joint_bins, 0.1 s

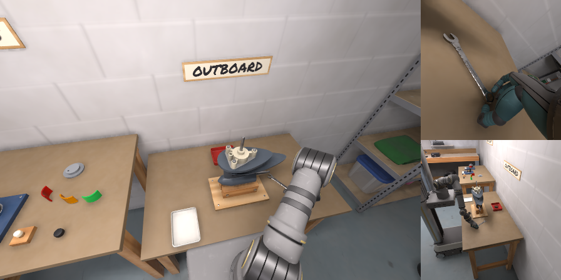R joints 45 61 -14 100 139 23 -142, 354 -384 -1, 0 0 -100, 74 -67 0, 19, tips 14 17 91, 14 62 91, 5 37 62. Torso joints 541. Base. Head -12 44. Camera 20 141 818, 70 -15 -69, -21 -98 0

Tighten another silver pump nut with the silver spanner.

127 128 127 128 129 129 128 61 128 128 128 128 128 128 128 128 128 128 128 128 128 128 128
